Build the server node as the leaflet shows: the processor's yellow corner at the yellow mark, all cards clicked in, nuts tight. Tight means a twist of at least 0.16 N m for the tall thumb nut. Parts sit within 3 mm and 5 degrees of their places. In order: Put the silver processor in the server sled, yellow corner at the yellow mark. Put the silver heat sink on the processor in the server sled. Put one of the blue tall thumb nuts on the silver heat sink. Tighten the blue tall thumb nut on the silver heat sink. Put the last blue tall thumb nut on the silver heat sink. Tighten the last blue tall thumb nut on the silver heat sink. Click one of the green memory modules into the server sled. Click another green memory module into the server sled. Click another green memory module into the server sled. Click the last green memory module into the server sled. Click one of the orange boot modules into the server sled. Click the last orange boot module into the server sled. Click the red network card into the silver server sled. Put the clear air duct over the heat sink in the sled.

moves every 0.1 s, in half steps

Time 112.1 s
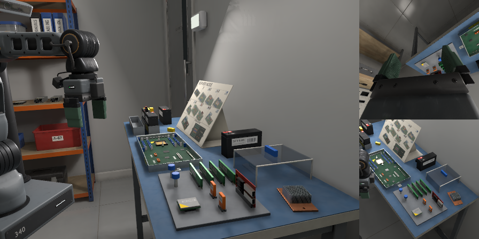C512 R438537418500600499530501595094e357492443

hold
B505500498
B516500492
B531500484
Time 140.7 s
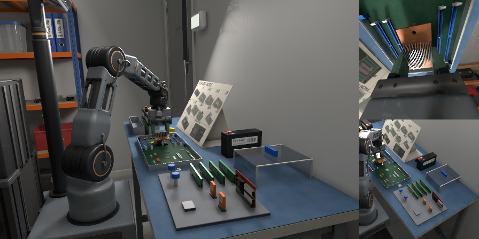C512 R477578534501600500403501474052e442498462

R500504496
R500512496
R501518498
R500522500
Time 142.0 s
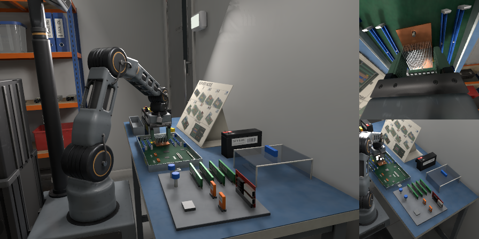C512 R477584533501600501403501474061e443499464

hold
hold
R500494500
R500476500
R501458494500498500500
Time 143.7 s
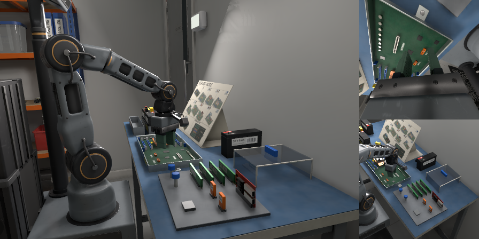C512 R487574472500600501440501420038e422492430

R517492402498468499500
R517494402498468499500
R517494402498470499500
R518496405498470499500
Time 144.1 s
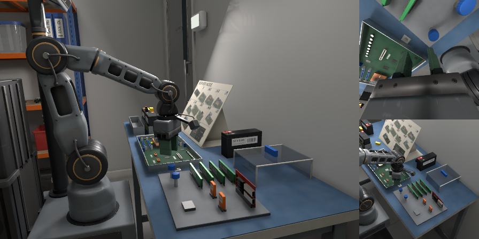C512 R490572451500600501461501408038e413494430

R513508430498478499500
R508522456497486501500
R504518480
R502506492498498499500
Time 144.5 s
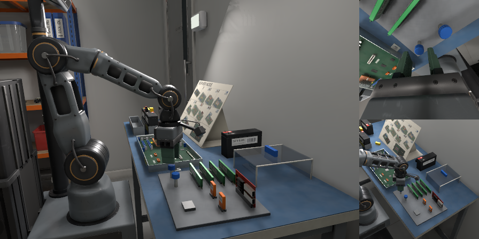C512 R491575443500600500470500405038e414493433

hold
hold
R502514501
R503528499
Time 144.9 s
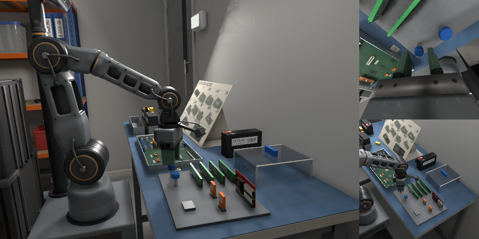C512 R491577443500600500470500405038e414493433

R501532498
R500526500
R500516500
hold
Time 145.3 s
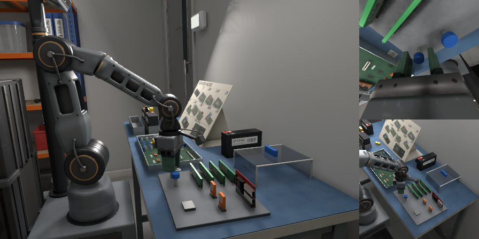C512 R492582442500600500470500405038e417493433

hold
R500498500500500500462
hold
hold
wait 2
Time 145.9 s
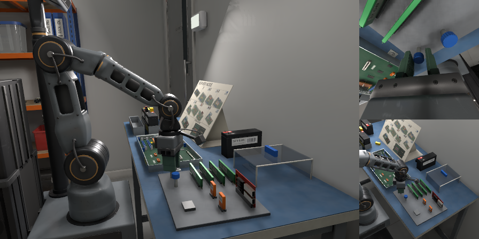C512 R491582442500600500470500405024e417493433

hold
hold
hold
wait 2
R500480500
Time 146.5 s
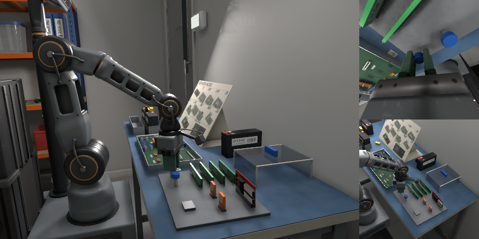C512 R491582442500600500470500405021e417493433

R499460506500498500500
R493458537500488500500
R488466571500476500500
R482478591500468500500
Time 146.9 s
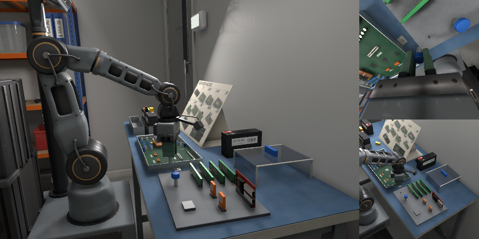C512 R490574451501600499479499402021e414494430

R481488597500466500500
R482494600502466501500
R484494601502466501500
R481494601502466501500
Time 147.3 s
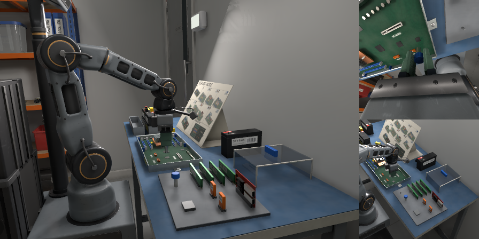C512 R486571475501600499508499400021e420493429

R481494601502466501500
R483494602502464501500
R483494602502464501500
R482494604502464501500
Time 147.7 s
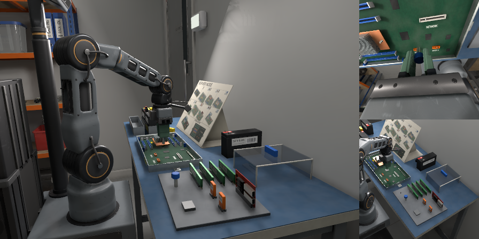C512 R482570497501600500534499406021e430492435

R481494601502466501500
R481494601502466501500
R481494601502466501500
R481494601502466501500
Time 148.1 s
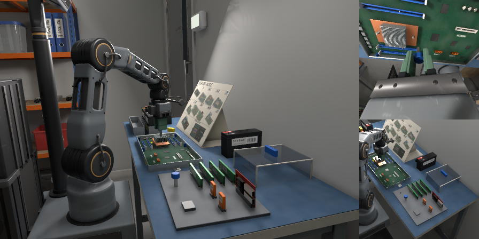C512 R478568520500600500557500418021e437493448

R481496601500464500500
R483502602500464500500
R483512598502468501500
R487526570502476501500
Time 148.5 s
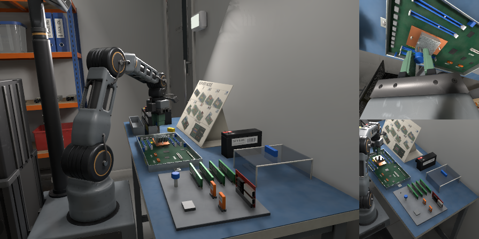C512 R474569541500600500576500435021e442499464

R492534544503484499500
R497528521503492499500
R499516506
R500506500
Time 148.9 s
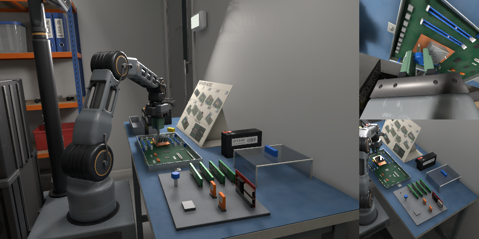C512 R474574545500600501579500439021e443501470

hold
hold
hold
R501506498
R501514498498500499500
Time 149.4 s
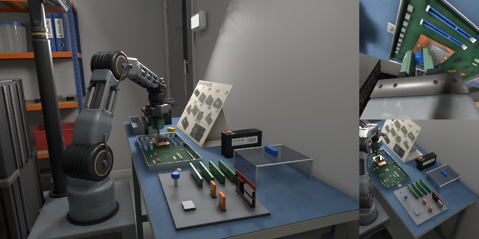C512 R474575545500600501579500439021e443502470

R501518498
R500516500500508500500
R500510500500546500500
R501504498500586500500
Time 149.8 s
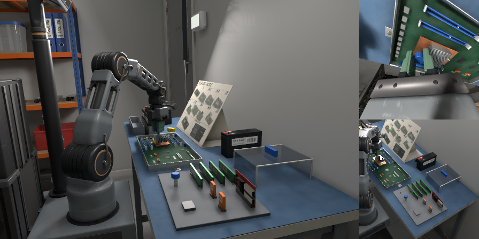C512 R474578545501600500575499434021e443502471

R501504498500606500500
R501504498500608500500
R501504498500608500500
R501504498500610500500
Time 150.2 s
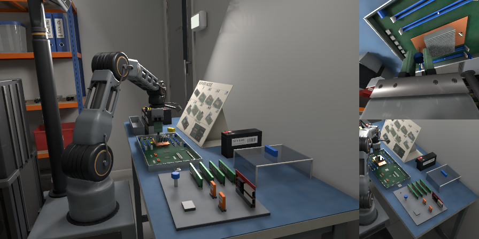C512 R474578545501600500506500400021e443502471

R500504500500608500500
R500504500501610498500
R500504500501610498500
R500504500500608500500
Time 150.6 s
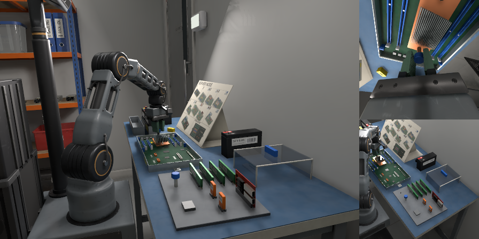C512 R474578545501600500430500428021e443502471

R502504501500610500500
R502504501501610498500
R502504501501608498500
R502504501500610500500
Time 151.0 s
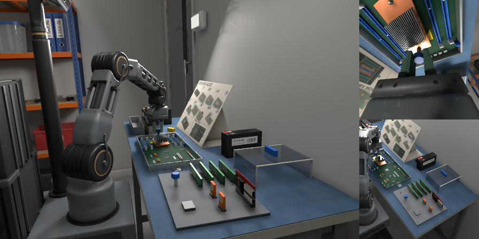C512 R474578545500600500401500513021e443502471

R502504501500608500500
R502504501501610498500
R504504502501610498500
R504504500500610500500
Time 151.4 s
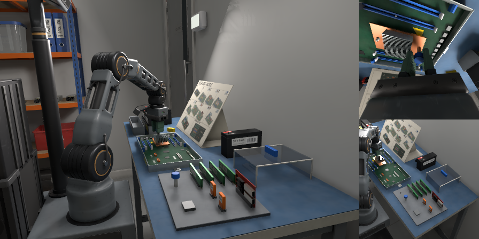C512 R474578545500600500443500582021e443502470

R504504500500608500500
R504504500498610499500
R503504499498612499500
R503504499500608500500
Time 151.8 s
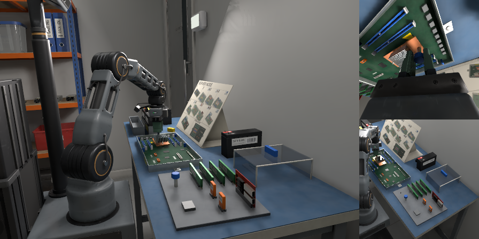C512 R474578545500600501522499598021e443502471

R503504499500608500500
R504504497498608499500
R504504497498610499500
R504504497500610500500
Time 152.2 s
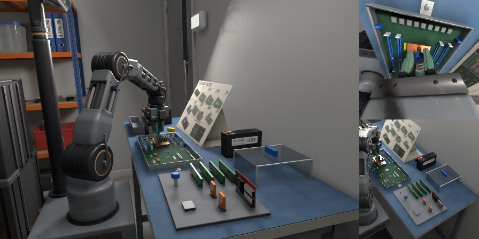C512 R474578545501600501587499550021e443502471

R504504497500608500500
R504504497500602500500
R502504496500564500500
R502502496500522500500
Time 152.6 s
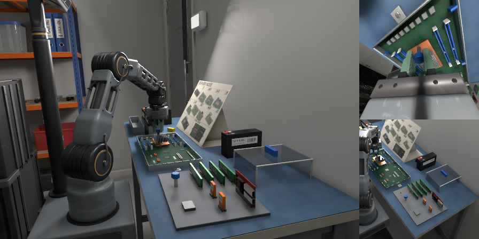C512 R474578545501600501599499485021e443502471

hold
hold
R502504496500500500510
R502504496500492500507
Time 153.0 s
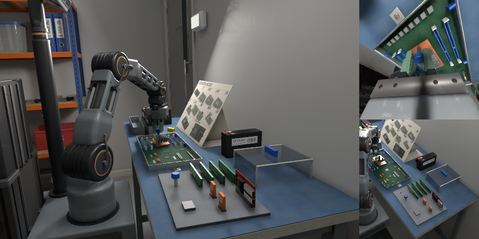C512 R474578545501600501599499484021e443502471

R502504496500454500500
R502504496500412500500
R502500501500392500500
R500498500500390500500
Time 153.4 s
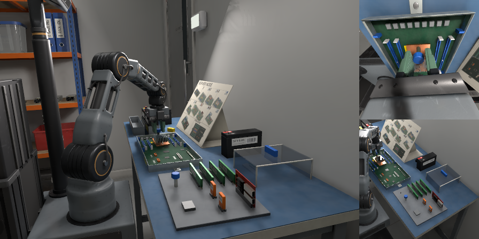C512 R474578545501600500588499548028e443502471

R500498500500392500500
R500498500500392500500
R500500500500392500500
R500502500500392500500
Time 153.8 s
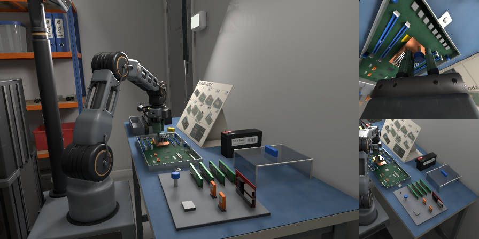C512 R474578545501600500533499594028e443502471

R500500500500392500500
R500500500500390500500
R500500500500392500500
R500500500500390500500
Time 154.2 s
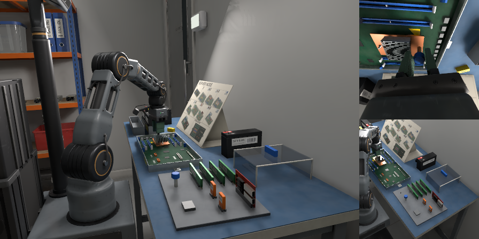C512 R474578545501600501444500583028e443502471

R500500500498392499500
R500500500498392499500
R500500500500390500500
R500500500500392500500
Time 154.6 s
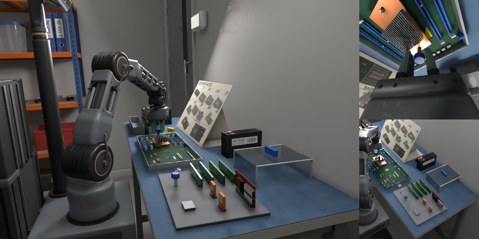C512 R474578545501600500403501524028e443502471

R501500498500392500500
R500500500500392500500
R500498500500392500500
R500500500500390500500
